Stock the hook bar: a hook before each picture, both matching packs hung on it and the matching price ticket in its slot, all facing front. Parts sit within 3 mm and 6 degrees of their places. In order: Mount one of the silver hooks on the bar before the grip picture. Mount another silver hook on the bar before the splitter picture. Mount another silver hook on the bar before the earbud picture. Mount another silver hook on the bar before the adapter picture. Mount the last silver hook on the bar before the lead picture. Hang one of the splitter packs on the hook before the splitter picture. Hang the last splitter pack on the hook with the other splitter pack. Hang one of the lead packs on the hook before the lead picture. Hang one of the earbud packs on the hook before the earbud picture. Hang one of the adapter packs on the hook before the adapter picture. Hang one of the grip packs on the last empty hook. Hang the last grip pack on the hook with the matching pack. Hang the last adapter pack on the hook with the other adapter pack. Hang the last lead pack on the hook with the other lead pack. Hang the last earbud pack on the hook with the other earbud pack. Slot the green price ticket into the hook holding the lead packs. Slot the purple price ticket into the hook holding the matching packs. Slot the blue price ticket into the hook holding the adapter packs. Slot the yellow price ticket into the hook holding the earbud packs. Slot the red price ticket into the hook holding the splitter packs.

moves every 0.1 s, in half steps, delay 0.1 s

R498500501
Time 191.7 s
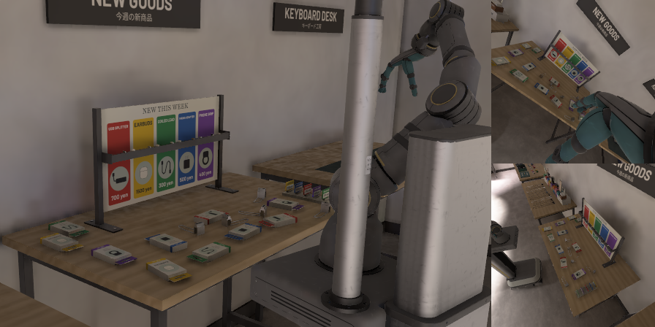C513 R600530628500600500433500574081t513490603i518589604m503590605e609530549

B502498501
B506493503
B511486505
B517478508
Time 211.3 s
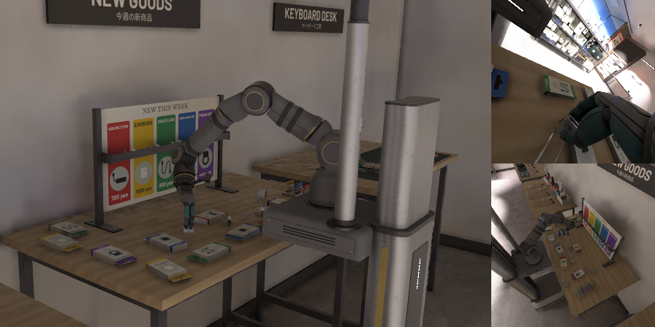C513 R464636662502599490515490402013t513526604i517551605m503551605e512543671

R501478502
hold
hold
hold
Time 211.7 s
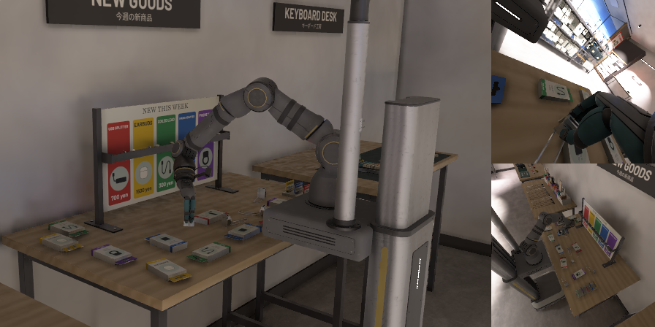C513 R464633662502599490515490402013t513526604i517551605m503551605e514540671

R501480504500504500500
R501458512503508500500
R506432531506520498500
R509418551512536496500
R510414573515552493500
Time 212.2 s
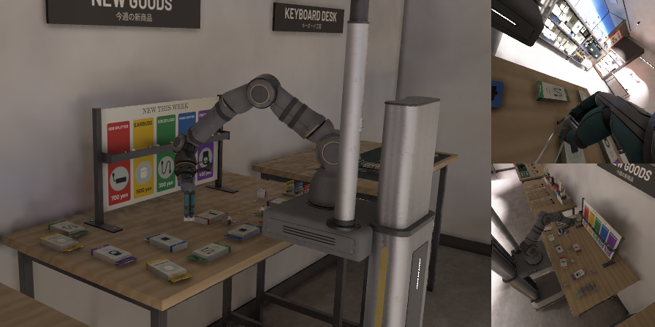C513 R464627664501600491510491401013t513526604i517551605m503551605e516537671

R511420587518562491500e554444494
R512426599518568491500e550454497
R514430610517570492500e548462501
R515432622514572495500e544468509
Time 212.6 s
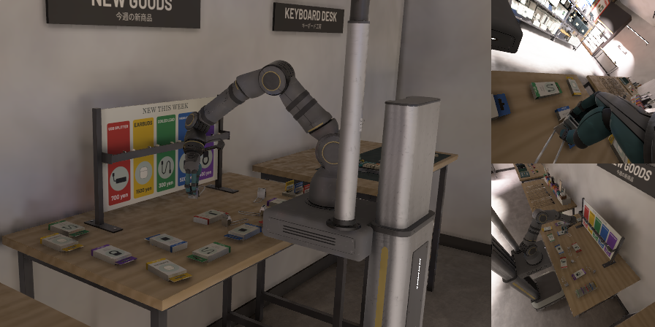C513 R466614677504600500477501403013t513526604i517551605m503551605e526527671

R515432632512572496500
R514434640510572497500
R515434645510570497500
R514438650509570498500
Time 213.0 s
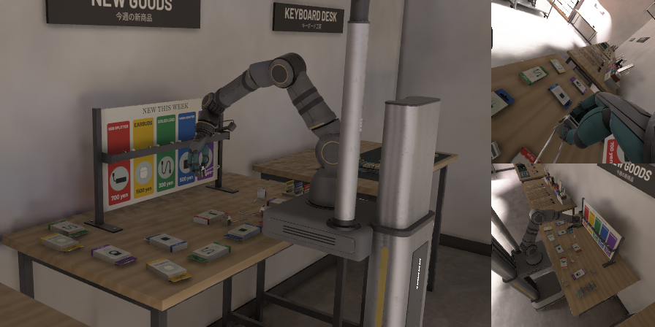C513 R469602699508600505440509421013t513526604i517551605m503551605e532522673

R515440652507568500500
R513444653505568504500
R512446654504568505500
R510450656505568506500
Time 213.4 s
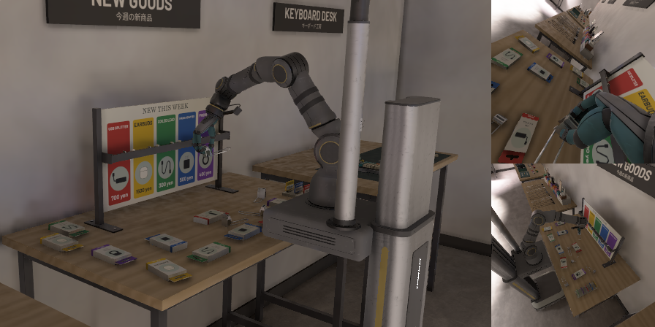C513 R471592724511599505413512452013t513526604i517551605m503551605e534523678

R509452657503568508500e482534549
R509456654503570510500e482538552
R508460650502572513500
R507468641502572516500
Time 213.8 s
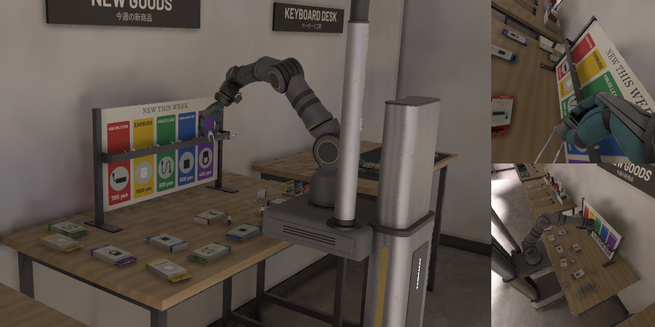C513 R473584747509600503402509485013t513526604i517551605m503551605e531528686

R508474632503570518500
R506484621502566519500
R507494608502560519500
R504508588502548516500
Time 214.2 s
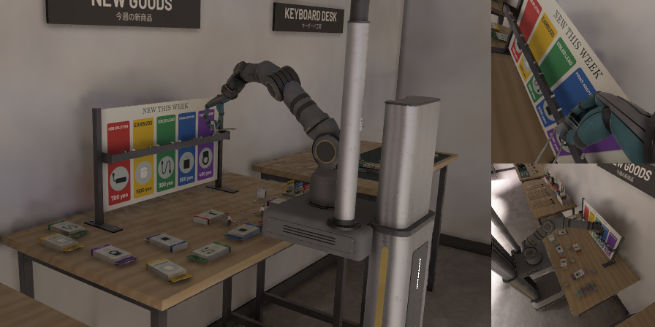C513 R474579773500600501405499531013t513526604i517551605m503551605e531535695

R502518569502536513500
R501528544503524510500
R501532527502514506500
R500526513
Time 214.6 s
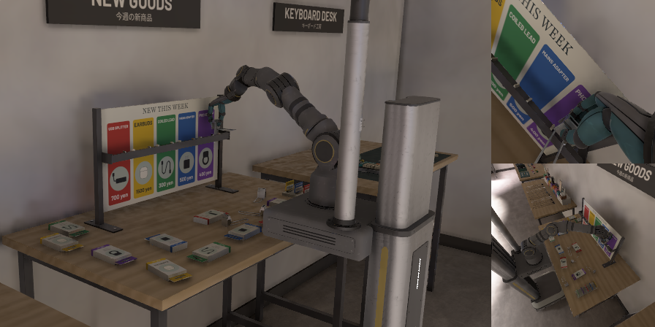C513 R475581786492600503415492553013t513526604i517551605m503551605e531540701

hold
hold
hold
hold
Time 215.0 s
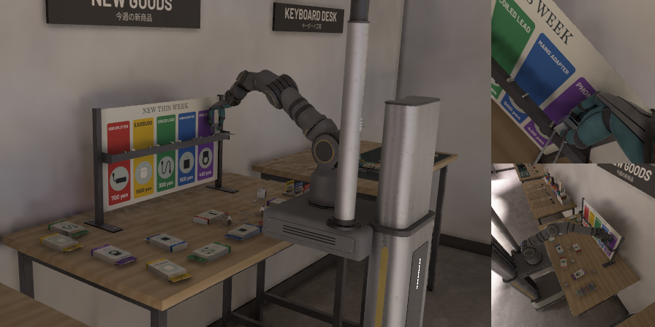C513 R474584788491600503417491555013t513526604i517551605m503551605e530541701

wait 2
R500502500501500502500
R501506502
R501510502
R500512500
R500516500
